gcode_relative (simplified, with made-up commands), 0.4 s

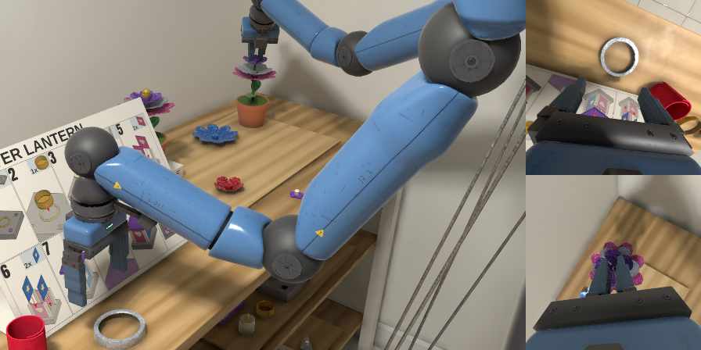R 714 -575 212, 30 -46 -84, -84 -54 0, 16. L 551 323 89, 0 0 -100, 0 100 0, 94. Base. Camera -2 991 720, 35 -82 -45, -90 -42 7

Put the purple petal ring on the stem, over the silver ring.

T1 G91 G1 X0.8 Y-0.1 Z-16.9 A0.0 B0.0 C0.0 S10.2
